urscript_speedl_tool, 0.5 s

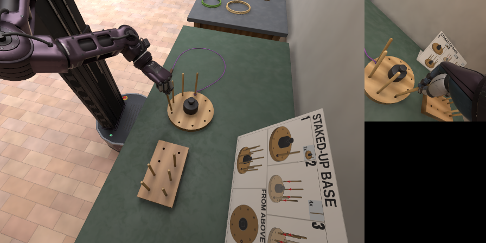R -54 462 409, 10 99 -12, 89 -14 -43, 0, tips 13 33 105, 20 41 105, 5 45 106, -8 35 51, -18 34 46. Base. Camera 628, 1 86 52, 100 -1 0

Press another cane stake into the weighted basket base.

speedl(in_tool([0.001, 0.002, 0.024, 0.03, -0.04, -0.01]), a=5)
rq_move(255)
set_thumb([0.000, 0.000, 0.000])
set_index([0.000, 0.000, 0.000])
set_middle([0.000, 0.000, 0.000])
set_ring([0.000, 0.000, 0.000])
set_little([0.000, 0.000, 0.000])
set_base([0.000, 0.000, 0.000])
